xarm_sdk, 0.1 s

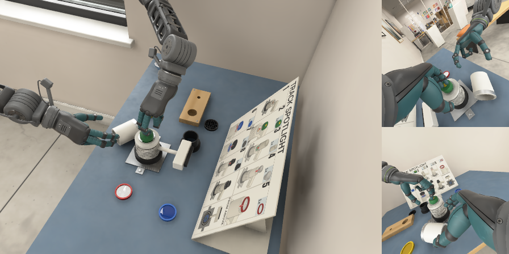R 396 -167 94, 31 76 -57, 93 -37 1, 84, tips 15 -3 124, 24 96 125, 6 96 125, -10 40 66. L 510 -91 118, -3 -4 -100, -7 100 -4, 47, tips 15 -16 125, 24 -78 125, 6 -77 124, -10 -40 66. Base. Camera 893 -536 788, -32 56 -76, 84 54 4
right.set_servo_cartesian([396.4, -166.5, 94.4, 178.7, -55.4, 69.4])
right.set_gripper_position(743)
right.move_thumb(15.1, -2.5, 124.2)
right.move_index(24.1, 96.4, 125.2)
right.move_middle(6.3, 96.5, 125.3)
right.move_ring(-10.4, 40.4, 66.0)
left.set_servo_cartesian([510.2, -90.6, 118.1, -177.9, -2.0, -176.2])
left.set_gripper_position(414)
left.move_thumb(14.9, -15.6, 124.5)
left.move_index(24.3, -77.9, 125.4)
left.move_middle(6.4, -76.8, 124.5)
left.move_ring(-9.9, -40.3, 65.7)
base.move(0.0, 0.0, 0.0)

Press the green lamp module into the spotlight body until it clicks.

right.set_servo_cartesian([395.8, -166.0, 94.3, 178.8, -55.4, 69.4])
right.move_thumb(15.2, -2.7, 124.2)
right.move_index(24.1, 96.0, 126.0)
right.move_middle(5.8, 95.9, 125.3)
right.move_ring(-10.4, 40.4, 65.9)
left.set_servo_cartesian([508.4, -88.2, 106.1, -178.6, -2.1, -176.0])
left.set_gripper_position(424)
left.move_thumb(15.0, -16.0, 124.5)
left.move_index(23.9, -77.7, 125.6)
left.move_middle(6.4, -78.8, 125.5)
left.move_ring(-9.9, -40.5, 65.7)
